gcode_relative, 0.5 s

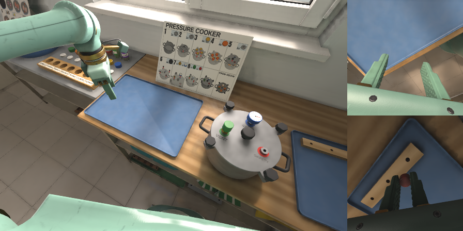R 427 -631 862, 1 0 -100, -78 -63 -1, 18. L 485 280 974, 1 -1 -100, -90 -44 -1, 56. Base. Head 8 54. Camera 158 10 1316, 58 8 -81, 14 -99 0

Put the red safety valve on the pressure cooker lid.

T1 G91 G1 X-22.7 Y121.6 Z47.7 A0.3 B0.7 C-13.2 S0.0
